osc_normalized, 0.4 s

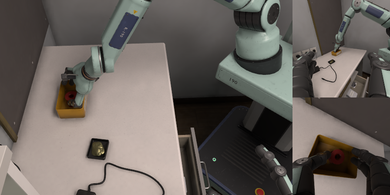R 610 -632 69, 23 -56 -80, -54 -75 37, 60, tips 0 -42 177, 15 40 178, -15 40 178. L 589 35 284, -12 -99 -7, -99 13 -4, 152, tips 0 92 177, 15 -91 178, -15 -91 178. Camera 924 49 883, -47 -42 -78, -67 74 0

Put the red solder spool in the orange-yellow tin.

[-0.070, -0.070, 0.019, -0.086, 0.153, -0.009, 0.21, 0.000, 0.000, 0.000, 0.000, 0.000, 0.000, 0.000, 0.000, 0.000, 0.000, 0.000, 0.000, 0.000, 0.000, 0.000, -1.00, 0.000, 0.000, 0.000, 0.000, 0.000, 0.000, 0.000, 0.000, 0.000]
